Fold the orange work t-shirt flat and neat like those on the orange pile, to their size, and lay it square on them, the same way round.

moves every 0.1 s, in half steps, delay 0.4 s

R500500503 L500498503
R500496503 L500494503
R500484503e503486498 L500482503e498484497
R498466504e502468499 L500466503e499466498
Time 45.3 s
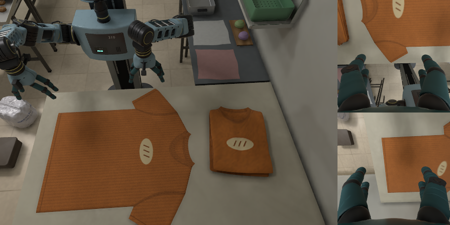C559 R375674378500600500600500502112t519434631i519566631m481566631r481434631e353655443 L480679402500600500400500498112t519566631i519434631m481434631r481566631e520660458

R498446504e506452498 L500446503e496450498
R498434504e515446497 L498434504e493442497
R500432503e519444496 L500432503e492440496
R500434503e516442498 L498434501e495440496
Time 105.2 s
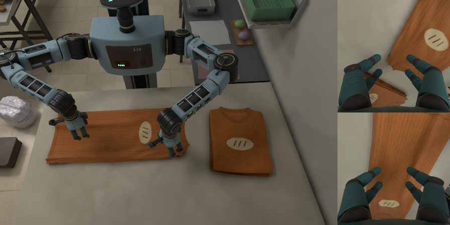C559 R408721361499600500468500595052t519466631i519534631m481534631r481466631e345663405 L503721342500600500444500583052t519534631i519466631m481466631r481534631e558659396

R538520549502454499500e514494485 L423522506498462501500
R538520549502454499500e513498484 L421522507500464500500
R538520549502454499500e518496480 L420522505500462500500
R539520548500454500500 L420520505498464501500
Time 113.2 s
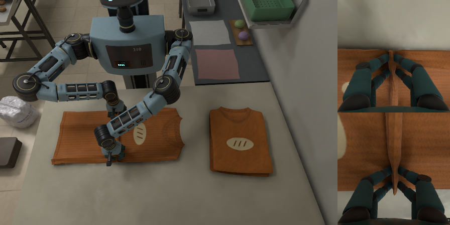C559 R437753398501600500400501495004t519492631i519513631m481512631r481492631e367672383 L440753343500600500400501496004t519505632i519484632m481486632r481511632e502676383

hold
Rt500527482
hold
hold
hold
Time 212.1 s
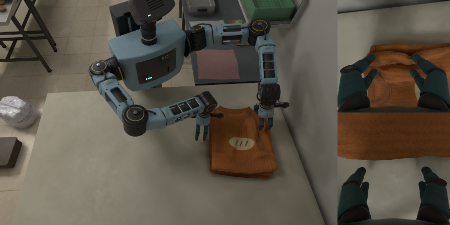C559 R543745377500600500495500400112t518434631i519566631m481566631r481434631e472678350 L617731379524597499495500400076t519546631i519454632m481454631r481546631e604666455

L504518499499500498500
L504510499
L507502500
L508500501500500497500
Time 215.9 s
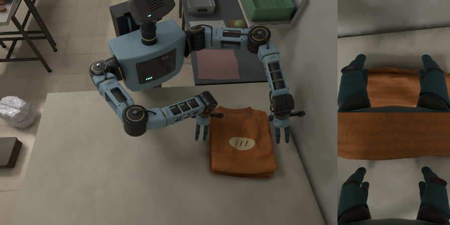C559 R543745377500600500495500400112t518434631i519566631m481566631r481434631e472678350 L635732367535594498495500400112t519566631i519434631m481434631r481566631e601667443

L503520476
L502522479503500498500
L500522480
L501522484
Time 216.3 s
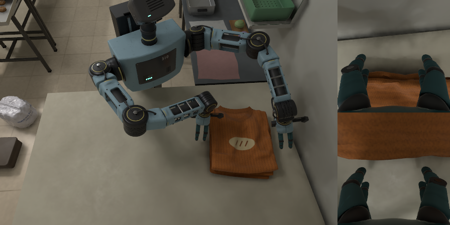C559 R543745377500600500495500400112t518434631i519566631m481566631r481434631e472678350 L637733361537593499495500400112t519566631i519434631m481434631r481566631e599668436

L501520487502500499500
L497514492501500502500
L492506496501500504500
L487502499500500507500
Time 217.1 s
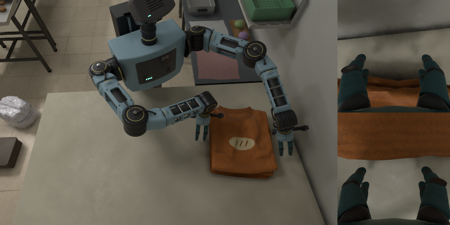C559 R543745377500600500495500400112t518434631i519566631m481566631r481434631e472678350 L638740356537593501495503400112t519566631i519434631m481434631r481566631e595672427

L481500501500500514500
L480502502500500514500
L480502502500500514500
L480502502499500513500
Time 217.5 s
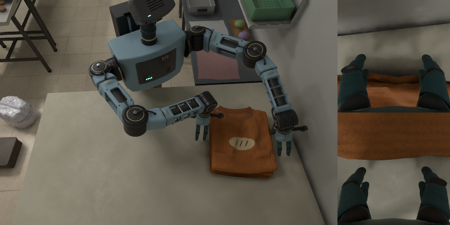C559 R543745377500600500495500400112t518434631i519566631m481566631r481434631e472678350 L636740356532595501495503400112t519566631i519434631m481434631r481566631e595673427

L481502504499500513500
L482504503498500511500
L483504504498500511500
L485504503500500510500
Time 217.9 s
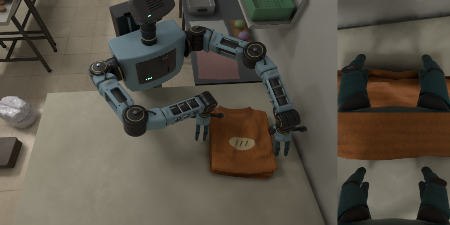C559 R543745377500600500495500400112t518434631i519566631m481566631r481434631e472678350 L633740356525597502495503400112t519566631i519434631m481434631r481566631e595673427

L487502502499500508500
hold
L494500502500500503500
hold
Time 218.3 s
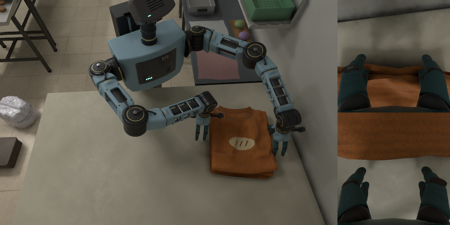C559 R543745377500600500495500400112t518434631i519566631m481566631r481434631e472678350 L630741356518598501494502400112t519566631i519434631m481434631r481566631e596674428

hold
hold
L494500502
L491500501
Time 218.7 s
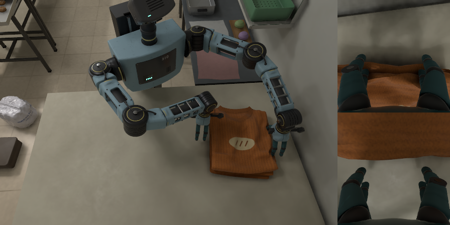C559 R543745377500600500495500400112t518434631i519566631m481566631r481434631e472678350 L629742356515599500494501400112t519566631i519434631m481434631r481566631e596674428

L490502503497500500500
L488502504
L488500504
L485500503498500501500
L484500502
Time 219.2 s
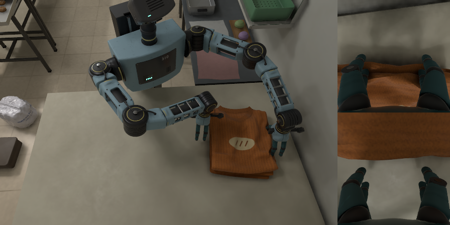C559 R543745377500600500495500400112t518434631i519566631m481566631r481434631e472678350 L629742356514599501494501400112t519566631i519434631m481434631r481566631e596675428

L484500502
L484498502
L484498502
L482498503
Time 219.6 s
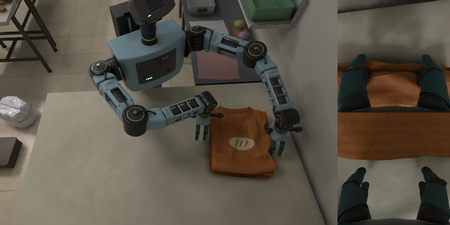C559 R543745377500600500495500400112t518434631i519566631m481566631r481434631e472678350 L627743357514599499494500400112t519566631i519434631m481434631r481566631e597674429

L482500503
L484500502
L484500502
L484498502
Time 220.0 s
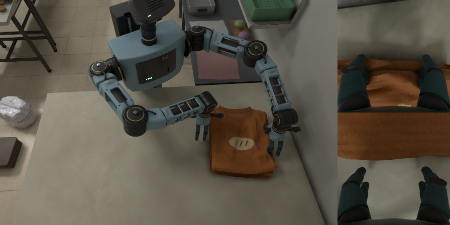C559 R543745377500600500495500400112t518434631i519566631m481566631r481434631e472678350 L625743357514599499494500400112t519566631i519434631m481434631r481566631e597674430

L484498502
L486500500
L488500501
L491500501r500501500
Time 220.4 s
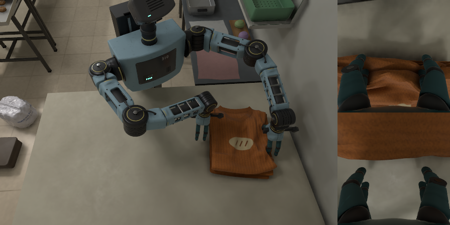C559 R543745377500600500495500400112t518434631i519566631m481566631r481434631e472678350 L623743357514599499494500400112t519566631i519434631m481434631r481566631e597674431

hold
hold
Lm500501500
hold
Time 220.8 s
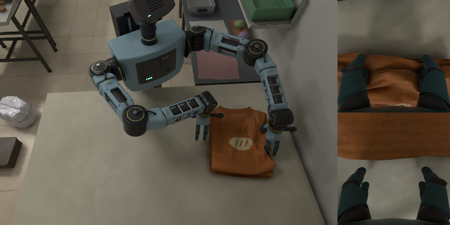C559 R543745377500600500495500400112t518434631i519566631m481566631r481434631e472678350 L621743357514599499494500400112t519566631i519434631m481434631r481566631e598673431

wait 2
Lr500499500
L498496501
L500490500499500498500
L503482500
L506476501499500496500
L508474501
L511472502501500494500
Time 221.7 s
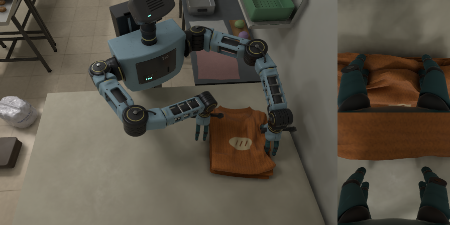C559 R543745377500600500495500400112t518434631i519566631m481566631r481434631e472678350 L621743357514599499494500400112t519566631i519434631m481434631r481566631e598673431

L516470501500500493500
L520470500500500493500
L520468500500500493500
L517466500500500493500
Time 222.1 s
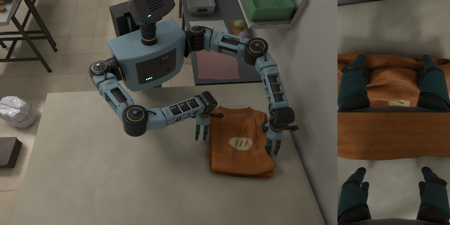C559 R543745377500600500495500400112t518434631i519566631m481566631r481434631e472678350 L622739357515599499494500400112t519566631i519434631m481434631r481566631e598672432

L508464501
L499460506499500496500
L493458510
L488456514
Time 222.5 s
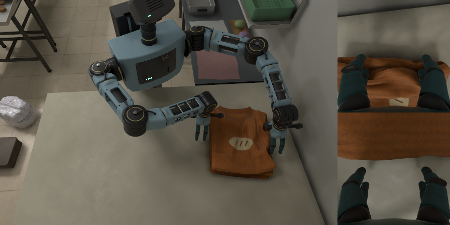C559 R543745377500600500495500400112t518434631i519566631m481566631r481434631e472678350 L626735357519598499494500400112t519566631i519434631m481434631r481566631e597671432

L484462516
L480468514
L476476515e501482512
L473482514
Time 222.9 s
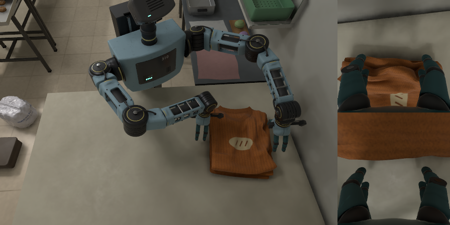C559 R543745377500600500495500400112t518434631i519566631m481566631r481434631e472678350 L626729357521598498494500400112t519566631i519434631m481434631r481566631e598668433

L469486512
L467488512
L465490510
L465492510
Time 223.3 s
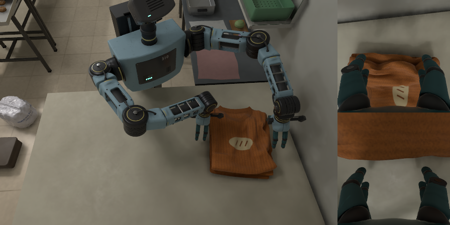C559 R543745377500600500495500400112t518434631i519566631m481566631r481434631e472678350 L624724359521598498494499400112t519566631i519434631m481434631r481566631e598666436

L467494509
L467496509
L473498507
L481498504
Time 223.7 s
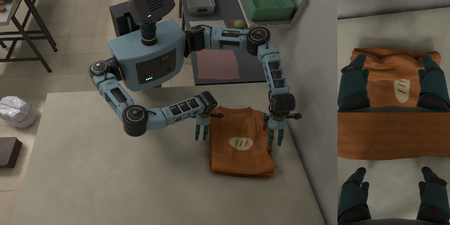C559 R543745377500600500495500400112t518434631i519566631m481566631r481434631e472679350 L619723361521598498494500400112t519566631i519434631m481434631r481566631e599664438

hold
hold
hold
hold
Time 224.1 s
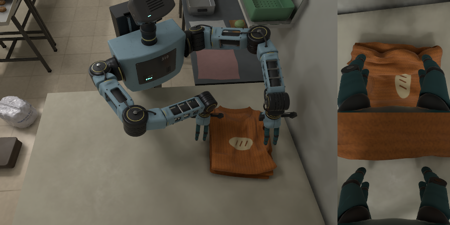C559 R543745377500600500495500400112t518434631i519566631m481566631r481434631e472679350 L614722362521598498494500400112t519566631i519434631m481434631r481566631e599663440

L498502497
L499508491
L501514487500500497500
L501518484
L501520484499500496500
L500522483
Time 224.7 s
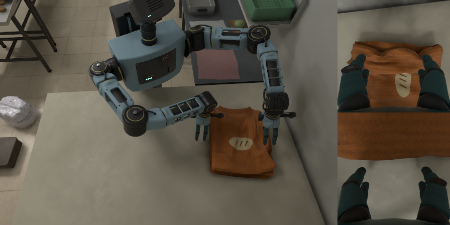C559 R543745377500600500495500400112t518434631i519566631m481566631r481434631e472679350 L614723362521598499494500400112t519566631i519434631m481434631r481566631e599663439

L501526484499500496500
L503528488
L504530492499500496500
L505530497
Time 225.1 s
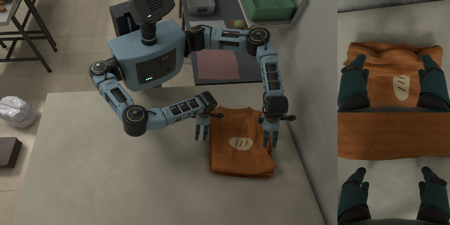C559 R543745377500600500495500400112t518434631i519566631m481566631r481434631e472679350 L614725360522598499494500400112t519566631i519434631m481434631r481566631e598664437

L504530499
L504528499498500497500
L506526498
L506526501
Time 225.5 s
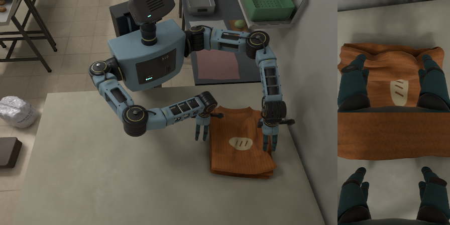C559 R543745377500600500495500400112t518434631i519566631m481566631r481434631e472679350 L615730357524597499495500400112t519566631i519434631m481434631r481566631e598666434

L506524501500500497500
L504520502
L506512501
L506506501
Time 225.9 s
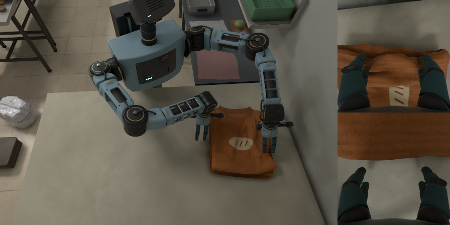C559 R543745377500600500495500400112t518434631i519566631m481566631r481434631e472679350 L616735357525597498495500400112t519566631i519434631m481434631r481566631e598668433

L507502500499500498500
L510500500
L510498500500500497500
L513498501500500497500
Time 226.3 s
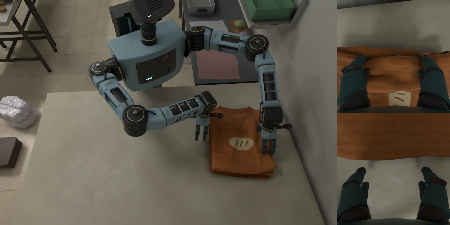C559 R543745377500600500495500400112t518434631i519566631m481566631r481434631e472679350 L618738357526597499495500400112t519566631i519434631m481434631r481566631e598669433

L513498501
L514500500499500496500
L514500500r500501500
L513500501
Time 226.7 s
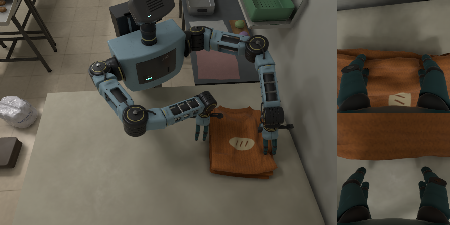C559 R543745377500600500495500400112t518434631i519566631m481566631r481434631e472679350 L619739357526596498495500400112t519566631i519434631m481434631r481566631e598669433

L513498501
L513498501500500497500r500499500
L511498502
L508500501
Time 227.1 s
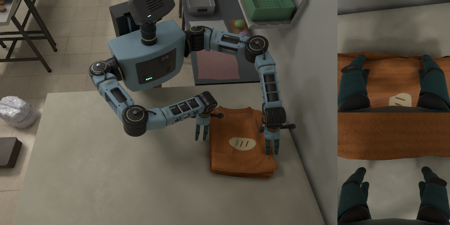C559 R543745377500600500495500400112t518434631i519566631m481566631r481434631e472679350 L622739357528596498494500400112t519566631i519434631m481434631r481566631e598670432

hold
hold
Lr500499501
L498498501
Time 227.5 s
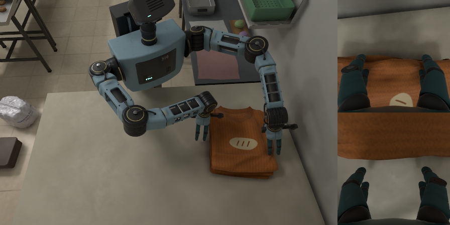C559 R543745377500600500495500400112t518434631i519566631m481566631r481434631e472679350 L624739357529596498494500400112t519566631i519434631m481434631r481567631e598670432

Lr500498501
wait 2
L494492502
L490484503
L487476502r500499500
L485470503500500503500
L485464506r500500499
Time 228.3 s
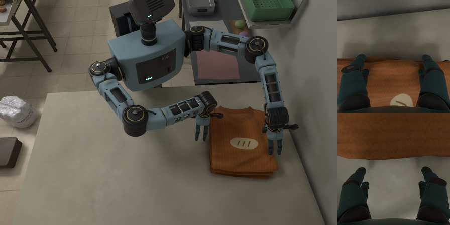C559 R543745377500600500495500400112t518434631i519566631m481566631r481434631e472679350 L625739357529596498494500400112t519566631i519434631m481434631r481566631e598670432

L486460508501500504500r500501500
L485456510501500504500r500501500
L484456512501500504500
L482456513502498506500
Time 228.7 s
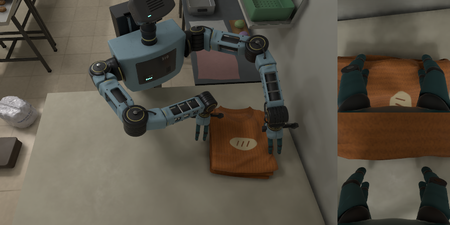C559 R543745377500600500495500400112t518434631i519566631m481566631r481434631e472679350 L624736357529596498494500400112t519566631i519434631m481434631r481565631e598669433

L482456513500498507500
L482456513
L482458513501500504500
L480462514501500504500
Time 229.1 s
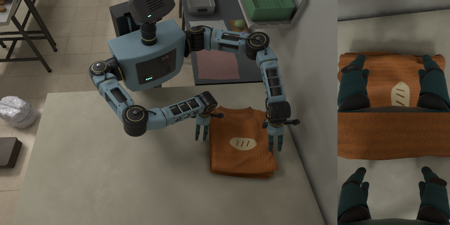C559 R543745377500600500495500400112t518434631i519566631m481566631r481434631e472679350 L622730358527596498494500400112t519566631i519434631m481434631r481566631e598667435

L480466514e499482508
L484470512501500504500
L485474510
L489482508
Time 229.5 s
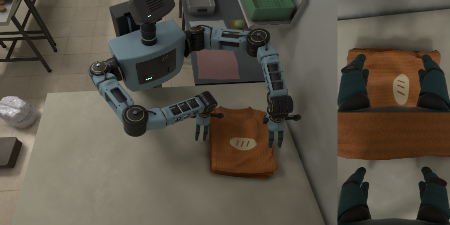C559 R543745377500600500495500400112t518434631i519566631m481566631r481434631e472679350 L619723360524597498495499400112t519566631i519434631m481434631r481566631e599664437

hold
hold
hold
hold
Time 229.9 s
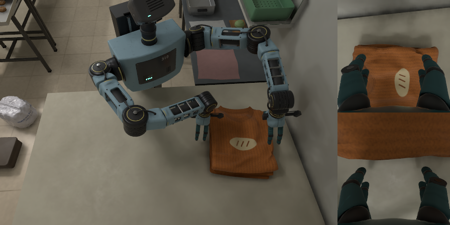C559 R543745377500600500495500400112t518434631i519566631m481566631r481434631e472679350 L617719362522598498495499400112t519566631i519434631m481434631r481566631e599662439

R496486501 L496492498501500502500
R496472501 L497484495
R494458499 L497478492500500503500
R494448499 L497474492500500503500
R493442497 L497470492499500506500
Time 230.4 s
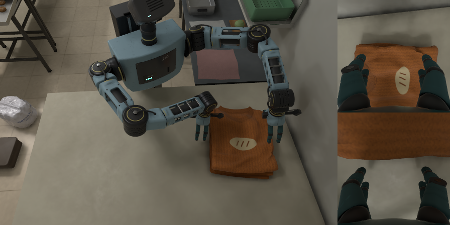C559 R543745377500600500495500400112t518434631i519566631m481566631r481434631e472679350 L616717362521598499495500400112t519566631i519434631m481434631r481566631e599661440

R493436497 L497466492
R494432495 L497462490499500506500
R495428493 L496460488501500504500
R497426490 L499460488501500504500
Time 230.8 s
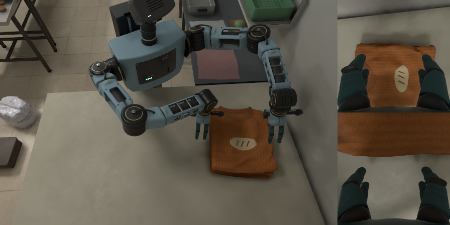C559 R542739377500600500495500400112t518434631i519566631m481566631r481434631e471676349 L616715361520598499495500400112t519566631i519434631m481434631r481566631e598661438

R498426487 L497460490501500504500
R499426481 L496458488500500507500
R498426477 L496458488
R499426471 L496458488500500507500
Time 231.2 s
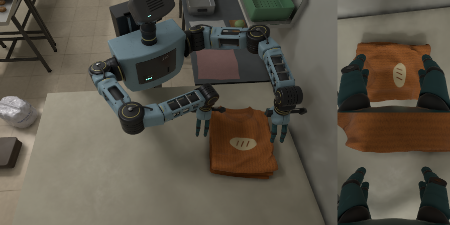C559 R542729376501600500495500400112t518434631i519566631m481566631r481434631e470672349 L616710359517599499495500400112t519566631i519434631m481434631r481566631e597659436

R498428467 L497460490
R499432464 L499462488499500506500
R499436464 L497464490
R497440465 L497466490501500504500
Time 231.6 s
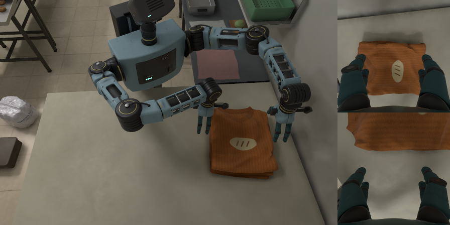C559 R542718374501600500495500400112t518434631i519566631m481566631r481434631e469667349 L616703357513599499495500400112t519566631i519434631m481434631r481566631e595658433

R497446465 L497468492501500504500
R497452468 L497472492
R499460471 L497476495500500503500
R499472481
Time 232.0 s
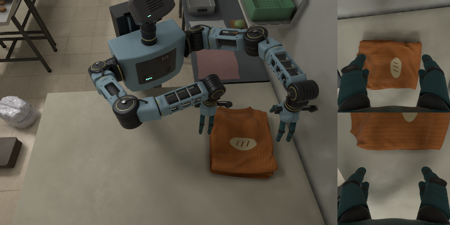C559 R542707368500600500495500400112t518434631i519566631m481566631r481434631e468662350 L616698355510599499495500400112t519566631i519434631m481434631r481566631e592656429

L496490498
hold
L496496501
hold
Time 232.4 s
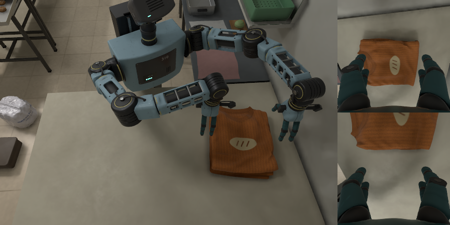C559 R542699363500600501495501400112t518434631i519566631m481566631r481434631e468659351 L616693354508600499495500400112t519566631i519434631m481434631r481566631e589655426

hold
hold
hold
hold
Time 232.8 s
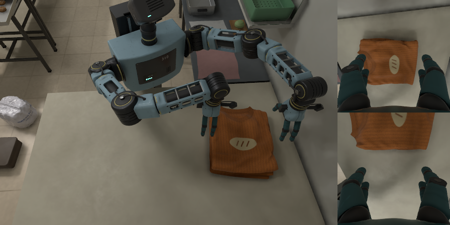C559 R543697361500600500495500400112t518434631i519566631m481566631r481434631e468659351 L616692353507600499495500400112t519566631i519434631m481434631r481566631e589655425

hold
hold
hold
hold
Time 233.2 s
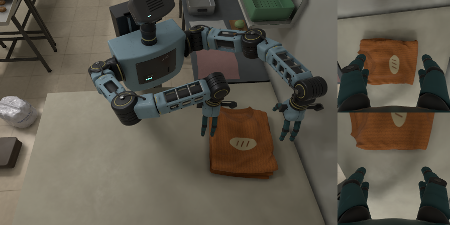C559 R543697361500600500495500400112t518434631i519566631m481566631r481434631e468659351 L616692354507600499495500400112t519566631i519434631m481434631r481566631e589655425

hold
hold
hold
hold
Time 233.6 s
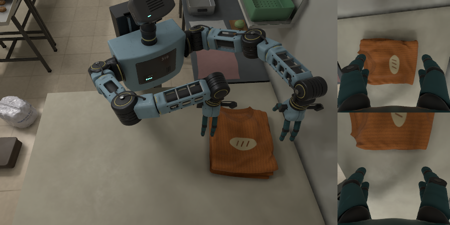C559 R543697361500600500495500400112t518434631i519566631m481566631r481434631e468659351 L616692353507600499495500400112t519566631i519434631m481434631r481566631e589655425

done
